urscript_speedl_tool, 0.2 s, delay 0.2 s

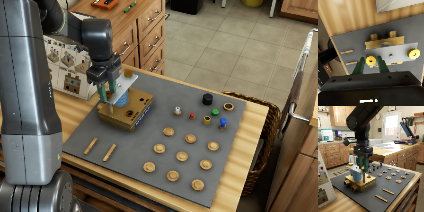R -168 703 762, 0 100 0, 52 0 85, 38. Base. Camera 1677, 0 71 71, 100 1 0

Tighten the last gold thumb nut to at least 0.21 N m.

speedl(in_tool([0.000, 0.000, -0.002, 0.00, 0.00, -1.96]), a=5)
rq_move(167)
set_base([0.000, 0.000, 0.00])
